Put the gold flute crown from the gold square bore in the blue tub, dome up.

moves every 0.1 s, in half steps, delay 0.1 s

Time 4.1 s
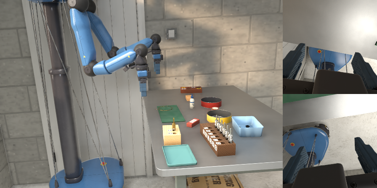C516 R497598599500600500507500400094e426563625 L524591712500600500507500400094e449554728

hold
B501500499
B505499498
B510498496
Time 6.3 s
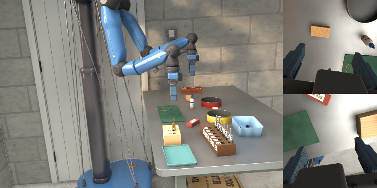C516 R536598572500600500490500400094e469563610 L581591680500600500490500400094e509554708

B506499498
hold
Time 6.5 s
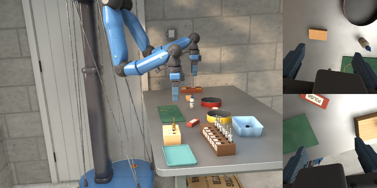C516 R538598571500600500490500401094e471563609 L584591678500600500490500401094e512554707

hold
hold
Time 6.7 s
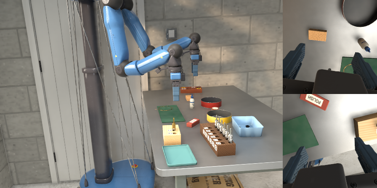C516 R539598571500600500490500401094e472563609 L584591678500600500490500401094e512554707

hold
hold
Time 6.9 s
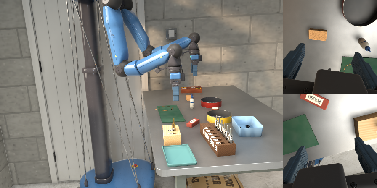C516 R538598571500600500490500401094e472563609 L584591679500600500490500401094e512554707

hold
L507508519500506500460
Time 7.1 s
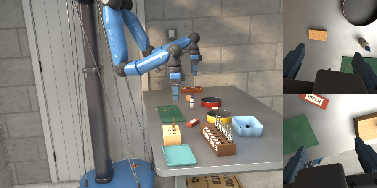C516 R538598571500600500490500401094e472563609 L584591678500600500490500401094e512554707

L512518540500514500460
L519528561500524500460
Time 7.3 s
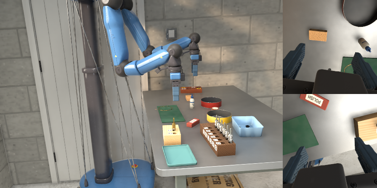C516 R538598571500600500490500401094e472563609 L584592680500600500488500401094e512554707

L526536578500530500500
L530542587500532500460
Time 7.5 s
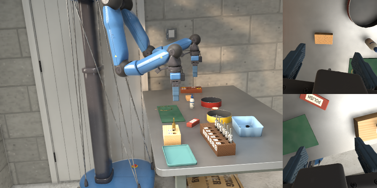C516 R538598571500600500490500401094e472563609 L587595686500600500479500402086e512554710

L531542591500534500500
L531542591500534498500
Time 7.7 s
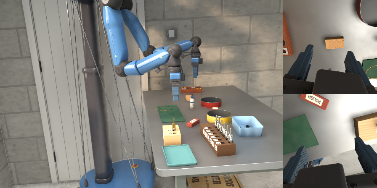C516 R538598571500600500490500401094e472563609 L590600696499600500467500406057e513554713

L531542591501534498500
L531542591501536498500
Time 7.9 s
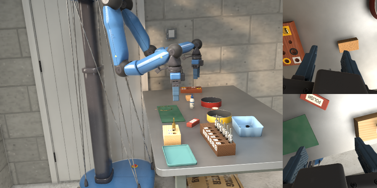C516 R538598571500600500490500401094e472563609 L593604706499600499455499411046e515554716

L531540591502534500500
L528540588502532500500
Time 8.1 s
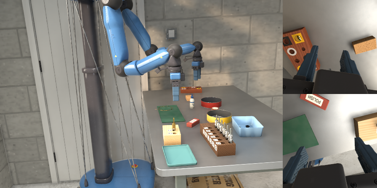C516 R538598571500600500490500401094e472563609 L597609716500600500443500418046e517553720

L529536581500532498500
L522528565500524498500
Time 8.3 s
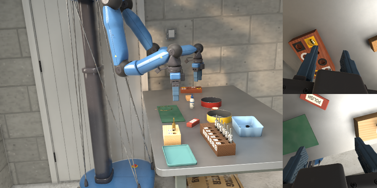C516 R538598571500600500490500401094e472563609 L600614726499600500434500425046e521551723

L515518544502516500500
L507508521502508500500
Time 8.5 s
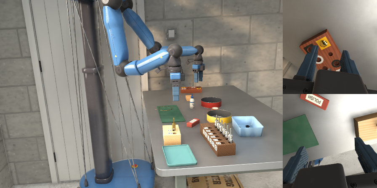C516 R538598571500600500490500401094e472563609 L603617733500600499426499432046e524548726

hold
L500500500
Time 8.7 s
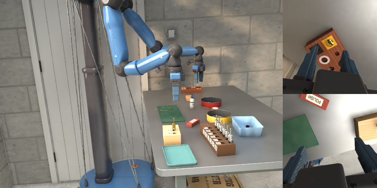C516 R538598571500600500490500401094e472563609 L604619736500600500424499435046e525547727

hold
hold
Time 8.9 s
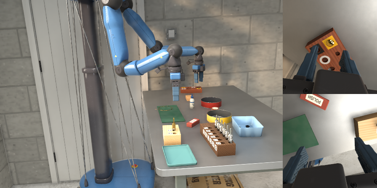C516 R538598571500600500490500401094e472563609 L604619736500600500424500435046e525547727

L502528500500502500488
L501554498
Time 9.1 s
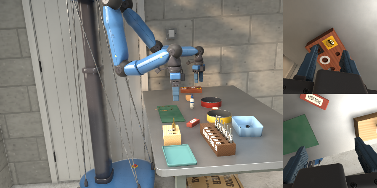C516 R538598571500600500490500401094e472563609 L604619736500600500424500435046e525547727

L500550498
L502532500500500498500
